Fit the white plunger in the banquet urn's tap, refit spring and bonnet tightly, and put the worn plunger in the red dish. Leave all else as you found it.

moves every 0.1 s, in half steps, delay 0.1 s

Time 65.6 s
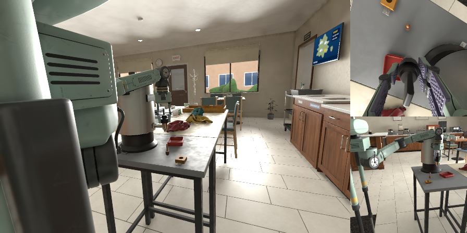C510 R484542466500600500400500501040e428503399

R499504503500604500510
R499504503500566500509
R500502500500518500500
R500498500502460499500
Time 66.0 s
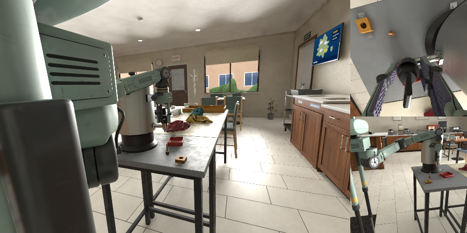C510 R484542467500600499417500556049e428505399

R500498500500412500500
R500500500500390500500
R502500499500388500500
R500500500500388500500
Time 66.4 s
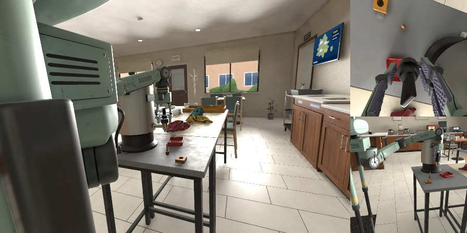C510 R484542467500600500400500497049e428504399

R500498500500388500500
R500498500500388500500
R500500500500386500500
R500500500500386500500
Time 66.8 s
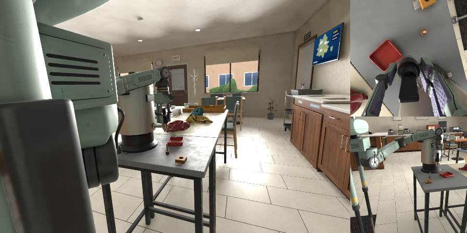C510 R484542467500600500434500425049e428502398

R500500500500388500500
R500498500500386500500
R500500500500388500500e500482491
R500500500500388500500
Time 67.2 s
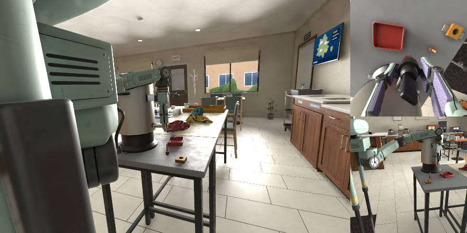C510 R484542466500600500512500401049e428499398

R500498500500388500500
R500498500500386500500
R500500500500386500500
R500500500500388500500
